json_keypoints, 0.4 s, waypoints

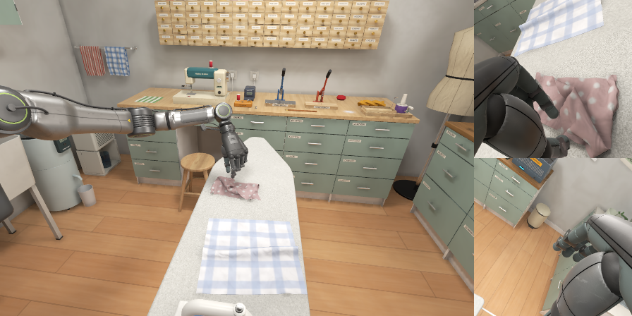R 709 45 1567, 0 0 -100, 100 0 0, 114, tips 18 -13 147, 25 124 148, 5 125 149, -15 125 145, -33 123 122. L 549 676 929, 0 0 -100, -56 83 0, 14, tips 18 -33 147, 19 -78 149, 7 -52 87, -12 -48 78, -25 -47 70. Camera 686 -169 1469, -11 87 -48, 99 14 1
{"right": {"points": [709.1, 44.8, 1687.2, 641.7, 44.5, 1567.4, 775.9, 44.6, 1567.1], "thumb": [17.7, -12.6, 147.0], "index": [25.1, 124.1, 148.4], "middle": [4.7, 124.6, 149.1], "ring": [-14.9, 125.1, 144.7], "little": [-33.4, 122.9, 122.4]}, "left": {"points": [549.1, 677.0, 1048.8, 539.3, 690.5, 928.8, 558.3, 662.3, 928.9], "thumb": [18.3, -32.8, 147.4], "index": [18.6, -77.5, 148.7], "middle": [7.4, -51.7, 87.3], "ring": [-11.8, -47.7, 77.6], "little": [-25.2, -46.6, 70.3]}}

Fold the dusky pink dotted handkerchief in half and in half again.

{"right": {"points": [708.9, 44.7, 1687.1, 641.7, 44.6, 1567.2, 775.9, 44.7, 1567.1]}, "left": {"points": [543.7, 673.5, 1016.9, 533.8, 690.1, 896.9, 552.3, 656.3, 896.9], "thumb": [18.1, -30.2, 148.0], "index": [18.5, -81.6, 149.3], "middle": [7.1, -51.8, 88.7], "ring": [-11.8, -47.8, 78.8], "little": [-24.9, -46.6, 71.5]}}
